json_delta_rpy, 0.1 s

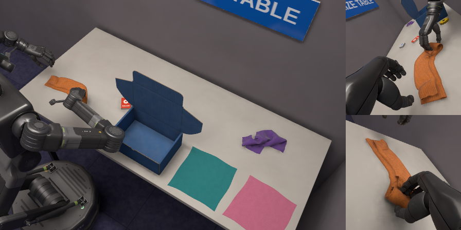R 360 74 819, 13 16 -98, 61 76 20, 34, tips 16 24 124, 21 73 125, 4 74 125, -13 71 122, -28 73 109. L 362 328 908, 20 -28 -94, -53 77 -35, 50, tips 15 -14 125, 21 -79 125, 4 -80 125, -12 -80 122, -27 -82 109. Base. Camera -155 -1068 2297, 45 39 -81, 69 -72 4

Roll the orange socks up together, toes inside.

{"right": {"grip": 0.27, "thumb": {"thumb_x": -0.3, "thumb_y": 1.5, "thumb_z": -0.7}, "index": {"index_x": 0.0, "index_y": -1.6, "index_z": -1.0}, "middle": {"middle_x": 0.0, "middle_y": -0.9, "middle_z": -1.0}, "ring": {"ring_x": 0.0, "ring_y": -1.3, "ring_z": 0.0}, "little": {"little_x": 0.0, "little_y": -1.4, "little_z": 0.0}}, "left": {"grip": 0.53}}
